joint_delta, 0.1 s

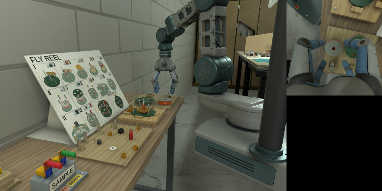R joints 5 1 -1 124 0 57 -3, 515 -43 82, 0 0 -100, 100 -5 0, 86, tips 0 -52 158, 53 0 157, 0 53 158, -53 0 158. Torso joints 583. Base. Camera -233 713 317, 75 -62 -25, -64 -77 -1

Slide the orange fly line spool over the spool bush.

R505505520503500477505501t500501500i500500500m500500500r500500500 B500500500
